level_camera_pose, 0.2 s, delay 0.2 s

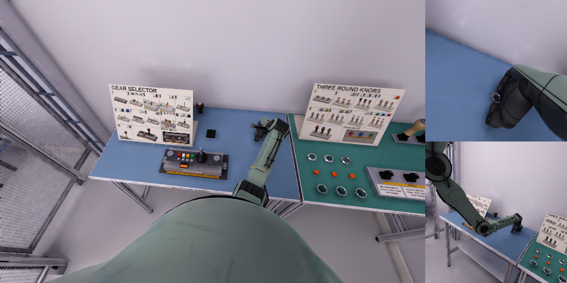R 256 799 621, -20 98 6, 28 0 96, 22, tips 22 28 129, 23 85 130, 7 53 90, -14 49 79. Base. Camera 1647, 0 81 58, 100 0 0
R564700405480598506528500596022t500500500i500500500m500500500r500500500 B500500500

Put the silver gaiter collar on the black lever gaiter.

R564700405480598506528500596015t500505500i500495500
